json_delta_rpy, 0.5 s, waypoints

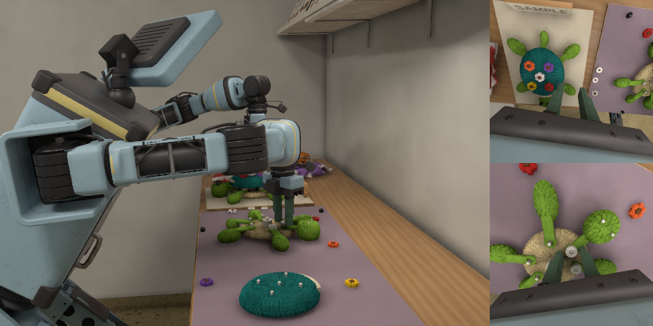R 534 33 59, 1 -1 -100, 54 -84 1, 32. L 506 373 192, 0 -1 -100, -13 -99 1, 28. Base. Camera 353 -1102 440, 7 98 -19, 100 -8 -3

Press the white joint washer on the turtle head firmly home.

{"right": {"position": {"x": 0.0, "y": 0.0, "z": -4.0}, "rotation": {"roll": -0.2, "pitch": 0.0, "yaw": -0.7}, "grip": 0.00}, "left": {"position": {"x": 0.1, "y": 0.1, "z": 0.1}}, "base": {"forward": 0.1, "left": 0.5, "turn_left": 0.0}}
